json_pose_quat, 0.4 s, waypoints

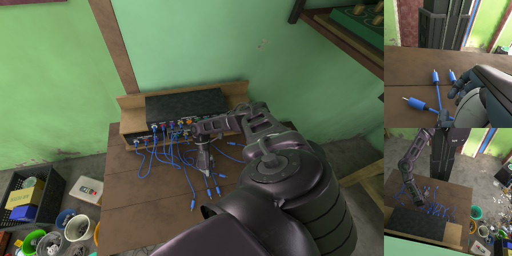R 268 -308 31, -40 -24 -88, -51 86 0, 10, tips 15 24 90, 14 56 91, 5 36 63, -8 34 56, -18 32 50. Base. Head -41 54. Camera 106 -51 745, 45 -38 -81, -65 -76 0
{"arm": {"position": [0.268, -0.308, 0.031], "rotation": [0.233, 0.259, -0.935, 0.066], "gripper": 0.010, "thumb": [0.015, 0.024, 0.090], "index": [0.014, 0.056, 0.091], "middle": [0.005, 0.036, 0.063], "ring": [-0.008, 0.034, 0.056], "little": [-0.018, 0.032, 0.050]}, "base": [0.000, 0.000, 0.000], "head": [-0.711, 0.940]}

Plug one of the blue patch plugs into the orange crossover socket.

{"arm": {"position": [0.240, -0.325, 0.022], "rotation": [0.206, 0.274, -0.937, 0.061], "index": [0.015, 0.056, 0.091], "middle": [0.005, 0.037, 0.063], "ring": [-0.008, 0.034, 0.055], "little": [-0.017, 0.032, 0.050]}, "head": [-0.710, 0.940]}
